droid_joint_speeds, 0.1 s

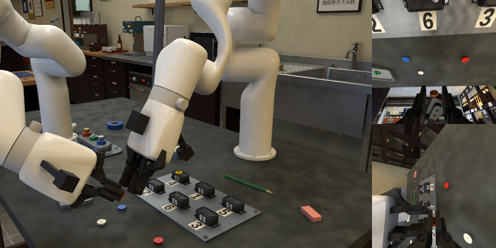R joints -7 53 42 92 34 50 -39, 547 81 94, -32 78 -53, 43 -38 -82, 5. L joints -14 9 44 144 42 0 125, 504 114 101, 38 -33 -87, 66 75 0, 28. Camera 1095 346 390, -94 -21 -28, -21 98 -1

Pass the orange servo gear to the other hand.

[0.00, 0.00, 0.00, 0.00, 0.00, 0.00, 0.00, 1.00, 0.14, 0.14, -0.14, -0.05, -0.11, -0.09, 0.07, 0.68]
